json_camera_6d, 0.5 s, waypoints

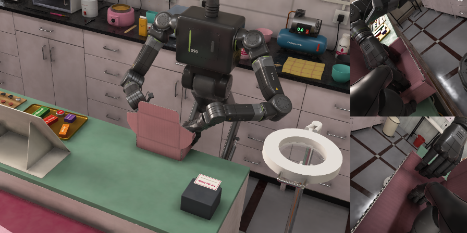R -74 111 2008, -5 84 54, 91 27 -33, 75, tips 15 3 124, 21 94 125, 4 93 124, -12 95 121, -28 95 107. L 64 113 1963, -6 84 54, 90 28 -33, 15, tips 16 -35 123, 21 -64 125, 4 -65 125, -12 -66 121, -27 -64 110. Camera 2005, 5 -84 -54
{"right": {"position": [-0.074, 0.111, 2.008], "rotation": [0.422, -0.471, 0.775, 0.905, 0.266, -0.331], "gripper": 0.075, "thumb": [0.015, 0.003, 0.124], "index": [0.021, 0.094, 0.125], "middle": [0.004, 0.093, 0.124], "ring": [-0.012, 0.095, 0.121], "little": [-0.028, 0.095, 0.107]}, "left": {"position": [0.064, 0.113, 1.963], "rotation": [0.427, -0.469, 0.773, 0.902, 0.280, -0.329], "gripper": 0.015, "thumb": [0.016, -0.035, 0.123], "index": [0.021, -0.064, 0.125], "middle": [0.004, -0.065, 0.125], "ring": [-0.012, -0.066, 0.121], "little": [-0.027, -0.064, 0.110]}}

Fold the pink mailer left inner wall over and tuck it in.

{"right": {"position": [-0.077, 0.118, 2.016], "rotation": [0.422, -0.480, 0.769, 0.905, 0.272, -0.326], "gripper": 0.078, "thumb": [0.015, 0.001, 0.125], "index": [0.021, 0.093, 0.125], "middle": [0.005, 0.094, 0.125], "ring": [-0.012, 0.095, 0.121], "little": [-0.028, 0.095, 0.107]}, "left": {"position": [0.073, 0.125, 1.961], "rotation": [0.427, -0.470, 0.772, 0.902, 0.278, -0.329], "gripper": 0.084, "thumb": [0.015, 0.004, 0.124], "index": [0.021, -0.099, 0.125], "middle": [0.004, -0.100, 0.125], "ring": [-0.012, -0.100, 0.122], "little": [-0.028, -0.095, 0.107]}}
